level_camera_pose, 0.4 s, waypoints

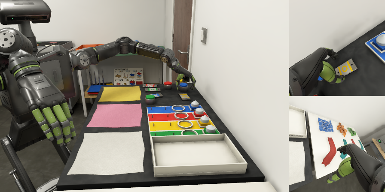R -221 264 439, 0 100 0, 77 0 -64, 96, tips 15 -12 123, 21 106 124, 4 106 125, -13 107 122, -28 104 102. L 236 429 1148, 3 100 1, -100 3 -9, 65, tips 15 -7 124, 23 -87 125, 7 -87 125, -10 -40 66, -21 -39 59. Base. Camera 494, -1 38 92, 100 2 0
R445566360500600500577500436096t500500500i500500500m500500500r500500500l500500500 L559607537503600501400503491065t500500500i500500500m500500500r500500500l500500500 B500500500

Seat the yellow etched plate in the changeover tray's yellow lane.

L559620537502600501400503491066
